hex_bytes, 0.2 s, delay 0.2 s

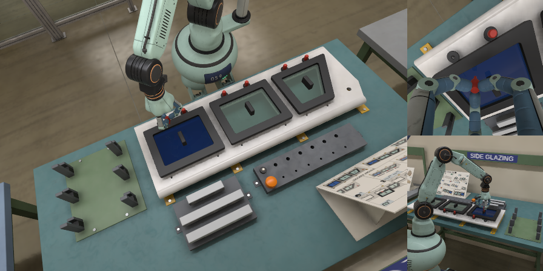R -209 730 460, 1 100 0, 81 -1 -59, 11, tips 0 -14 131, 12 7 132, -11 6 132. Base. Camera 866, -10 88 47, 99 11 0

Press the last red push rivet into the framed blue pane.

81F7368EA800800800FFF800800800800800800800800800800800800
